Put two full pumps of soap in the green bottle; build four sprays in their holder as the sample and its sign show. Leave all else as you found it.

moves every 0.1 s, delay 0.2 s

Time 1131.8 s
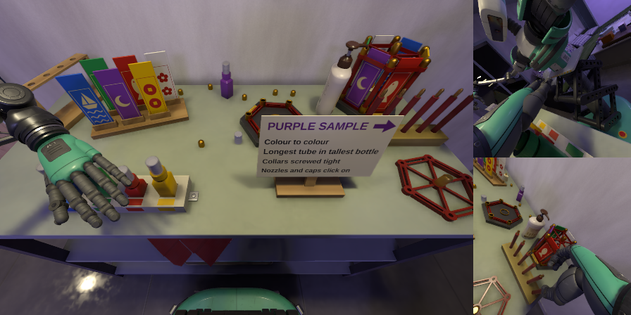C553 R627543342500600500451500587038t515520624i523573625m506573625r490540566l479539560e616538257 L432585289534590473432544559030t555396574i527357597m505346602r483356598l460378585e370535246 E500540

L492459510507500510500
L490463516509500513500
L490469518510500514500
L490472518511500514500
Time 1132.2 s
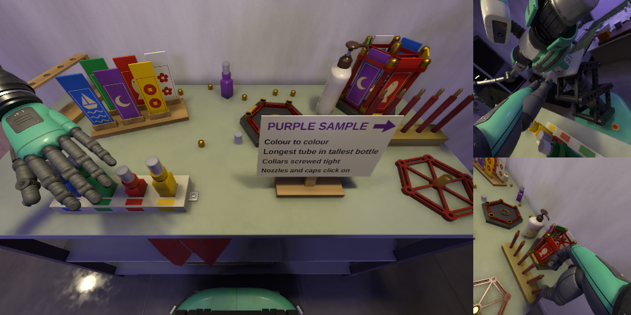C552 R627543342500600500451500587038t515520624i523573625m506573625r490540566l479539560e616538257 L429570293525595480428532562030t555396574i527357597m505346602r483356598l460378585e370533245 E500540

R500500500 L490473517510500513500
L491478514508500510500
L494484510506500508500
L497492505e501493503
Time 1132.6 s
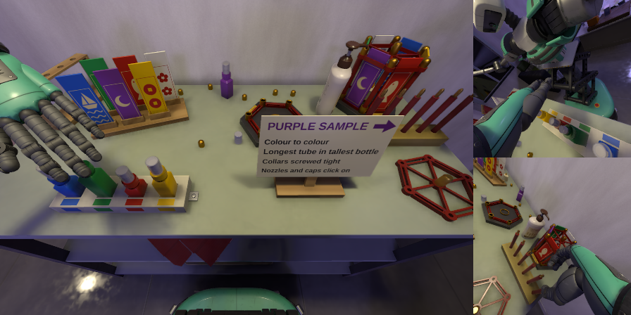C552 R627543342500600500451500587038t515520624i523573625m506573625r490540566l479539560e616538257 L424558301504600496424506565030t555396574i527357597m505346602r483356598l460378585e371529250 E500540

hold
hold
hold
hold
